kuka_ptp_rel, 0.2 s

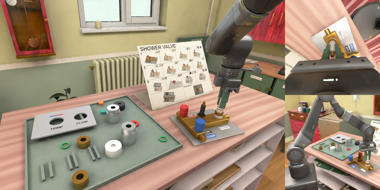R joints -1 42 87 0 52 94, 562 -53 92, 0 0 -100, -100 4 0, 16. Torso joints 491. Base. Camera -36 252 418, 89 1 -45, 3 -100 3

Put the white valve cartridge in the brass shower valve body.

PTP_REL {A1 0.00, A2 1.03, A3 0.25, A4 0.00, A5 -1.27, A6 0.01}
GRIP(0.3)
